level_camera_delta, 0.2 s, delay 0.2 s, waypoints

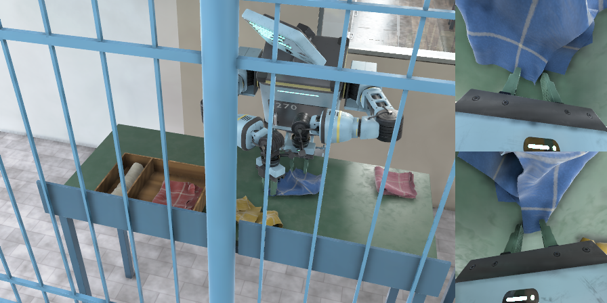R 159 1154 1395, 1 100 -3, 59 -3 -81, 34. L 284 1153 1518, 3 100 0, -96 3 28, 42. Base. Camera 1170, 0 58 82, 100 0 0

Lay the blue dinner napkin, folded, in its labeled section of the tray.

R500501500500499500500 L500501500 B500500500
